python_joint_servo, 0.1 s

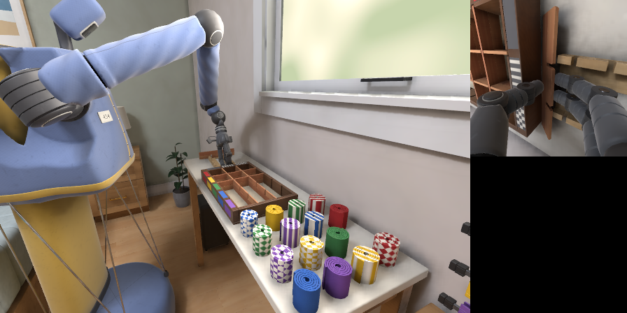R joints 117 -20 -126 98 -74 24 94, 612 140 34, 11 -49 -87, -18 85 -50, 14, tips 0 -19 176, 15 17 178, -15 18 178. Torso joints 587. Base. Camera 530 -929 434, 11 94 -31, 99 -12 -3
arm.servo_j([2.038, -0.344, -2.201, 1.713, -1.290, 0.420, 1.634])
arm.gripper.move(0.014)
arm.move_thumb(0.000, -0.019, 0.176)
arm.move_index(0.015, 0.017, 0.178)
arm.move_middle(-0.015, 0.018, 0.178)
torso.move(0.587)
base.move(0.000, 0.000, 0.000)

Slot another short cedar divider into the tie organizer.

arm.gripper.move(0.015)
arm.move_thumb(0.000, -0.020, 0.176)
